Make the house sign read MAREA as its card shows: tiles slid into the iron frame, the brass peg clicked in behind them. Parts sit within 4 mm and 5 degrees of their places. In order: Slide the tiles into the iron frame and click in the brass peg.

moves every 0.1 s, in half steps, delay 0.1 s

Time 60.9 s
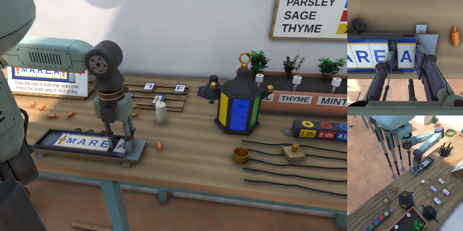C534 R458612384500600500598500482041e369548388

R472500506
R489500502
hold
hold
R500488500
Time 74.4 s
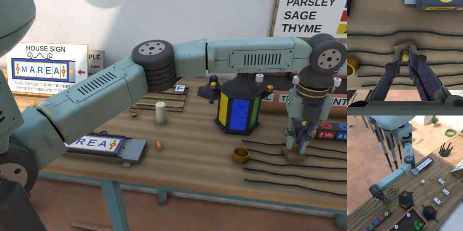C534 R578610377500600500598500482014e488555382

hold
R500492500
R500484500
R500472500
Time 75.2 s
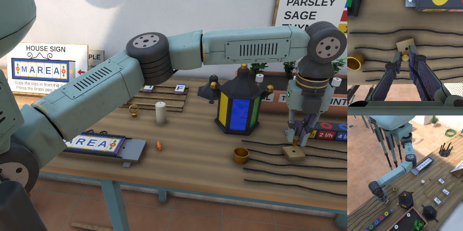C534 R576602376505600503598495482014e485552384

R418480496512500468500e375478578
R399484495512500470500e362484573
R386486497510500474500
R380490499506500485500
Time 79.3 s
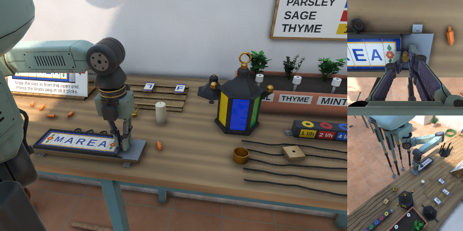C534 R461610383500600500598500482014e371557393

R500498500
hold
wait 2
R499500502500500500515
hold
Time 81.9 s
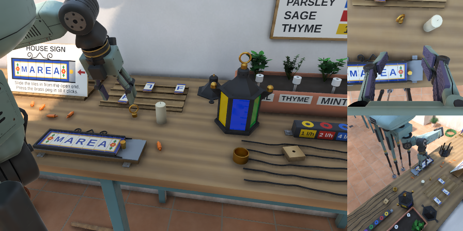C534 R459584402512595529598493481070e364550384

hold
hold
hold
hold
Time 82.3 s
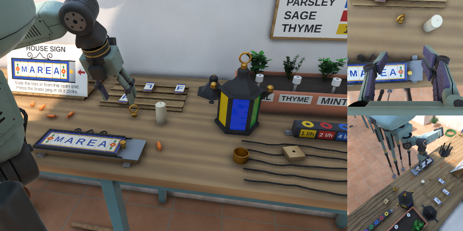C534 R459584402512595529598493481070e364550384

hold
hold
hold
hold
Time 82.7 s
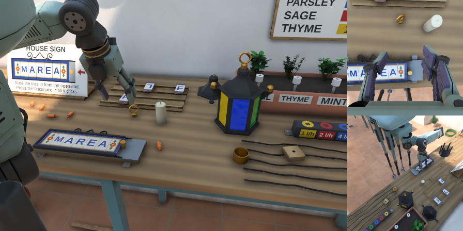C534 R459584402512595529598493481070e364550384

done
